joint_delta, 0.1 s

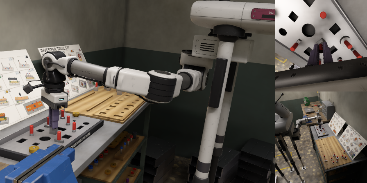R joints -94 92 85 88 88 95 118, 605 433 922, 0 0 -100, 93 -37 0, 11. Torso joints 617. Camera -30 1107 1294, 42 -87 -25, -89 -45 9

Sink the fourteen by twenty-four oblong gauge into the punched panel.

R499496504502504495500489
